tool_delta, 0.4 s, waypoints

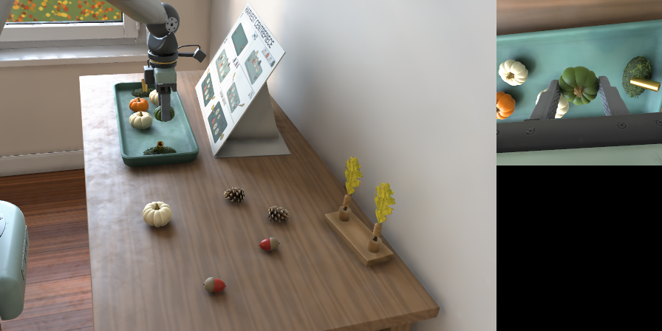R -173 560 1155, 0 100 -1, 26 0 -97, 49. Camera 635, 3 52 85, 100 -6 0

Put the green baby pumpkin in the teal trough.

R504487543501500500492
